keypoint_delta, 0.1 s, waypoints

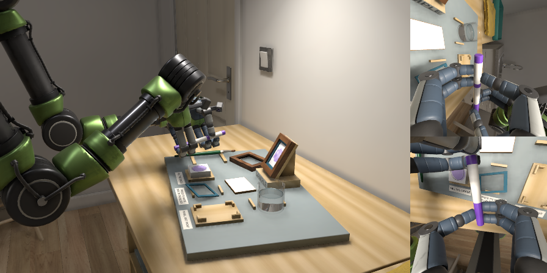R -63 324 907, 8 96 27, 43 21 -88, 5, tips 0 -11 127, 12 11 130, -12 12 130. L 17 303 928, 41 42 -81, 2 -89 -45, 5, tips 0 10 126, 12 -13 130, -12 -12 130. Base. Camera 1310, -1 30 95, 100 2 0

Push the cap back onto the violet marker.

R500499500503502496499500505t500504498i500495498m500495498 L500500500499505502500496498t500482487i500518489m500517489
